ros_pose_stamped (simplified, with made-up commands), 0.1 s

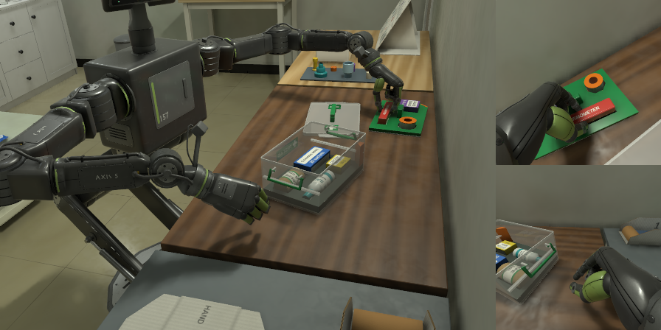R 482 -195 838, 8 61 -79, 99 2 11, 0, tips 15 37 124, 16 57 126, 6 44 75, -10 40 66, -21 39 59. L 542 469 814, 4 -27 -96, -99 -15 0, 9, tips 15 -29 124, 15 -63 125, 7 -44 63, -10 -42 56, -22 -41 51. Base. Camera 928 -879 1396, -49 72 -49, 84 53 -6
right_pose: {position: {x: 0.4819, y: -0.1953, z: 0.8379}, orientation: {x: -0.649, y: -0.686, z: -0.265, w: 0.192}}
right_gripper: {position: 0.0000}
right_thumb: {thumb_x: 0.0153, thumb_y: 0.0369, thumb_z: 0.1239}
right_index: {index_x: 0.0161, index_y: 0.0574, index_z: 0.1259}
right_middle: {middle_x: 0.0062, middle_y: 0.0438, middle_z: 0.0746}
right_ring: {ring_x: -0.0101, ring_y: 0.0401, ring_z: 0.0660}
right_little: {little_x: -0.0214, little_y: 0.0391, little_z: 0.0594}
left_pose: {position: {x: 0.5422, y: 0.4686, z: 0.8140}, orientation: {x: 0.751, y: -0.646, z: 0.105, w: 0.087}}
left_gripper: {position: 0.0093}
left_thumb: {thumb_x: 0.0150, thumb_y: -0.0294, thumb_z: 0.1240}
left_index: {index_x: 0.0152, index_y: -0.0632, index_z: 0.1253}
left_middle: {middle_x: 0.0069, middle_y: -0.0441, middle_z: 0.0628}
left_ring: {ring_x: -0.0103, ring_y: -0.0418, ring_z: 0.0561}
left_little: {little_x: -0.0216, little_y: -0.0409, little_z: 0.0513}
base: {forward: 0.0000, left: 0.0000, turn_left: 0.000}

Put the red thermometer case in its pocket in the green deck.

right_pose: {position: {x: 0.4819, y: -0.1954, z: 0.8379}, orientation: {x: -0.649, y: -0.686, z: -0.266, w: 0.193}}
right_gripper: {position: 0.0002}
right_thumb: {thumb_x: 0.0150, thumb_y: 0.0368, thumb_z: 0.1241}
right_index: {index_x: 0.0157, index_y: 0.0574, index_z: 0.1250}
right_middle: {middle_x: 0.0061, middle_y: 0.0438, middle_z: 0.0739}
right_ring: {ring_x: -0.0102, ring_y: 0.0402, ring_z: 0.0657}
right_little: {little_x: -0.0207, little_y: 0.0389, little_z: 0.0597}
left_pose: {position: {x: 0.5419, y: 0.4691, z: 0.8078}, orientation: {x: 0.751, y: -0.646, z: 0.105, w: 0.087}}
left_gripper: {position: 0.0000}
left_thumb: {thumb_x: 0.0160, thumb_y: -0.0427, thumb_z: 0.1202}
left_index: {index_x: 0.0171, index_y: -0.0500, index_z: 0.1214}
left_middle: {middle_x: 0.0069, middle_y: -0.0442, middle_z: 0.0628}
left_ring: {ring_x: -0.0105, ring_y: -0.0420, ring_z: 0.0557}
left_little: {little_x: -0.0211, little_y: -0.0409, little_z: 0.0513}
